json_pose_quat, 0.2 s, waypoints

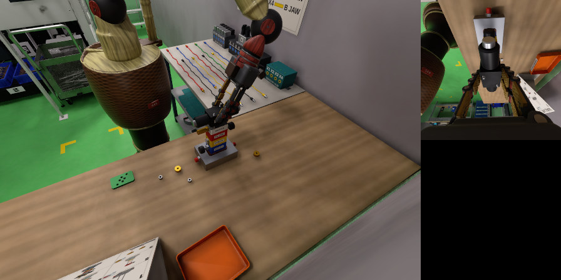R 594 53 235, -14 -47 -87, 96 -28 0, 45. Base. Camera 937 -314 650, -48 46 -74, 69 72 0
{"arm": {"position": [0.594, 0.053, 0.235], "rotation": [0.151, 0.774, 0.580, -0.204], "gripper": 0.045}, "base": [0.000, 0.000, 0.000]}

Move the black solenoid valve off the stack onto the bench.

{"arm": {"position": [0.594, 0.055, 0.285], "rotation": [0.154, 0.775, 0.578, -0.205], "gripper": 0.034}}
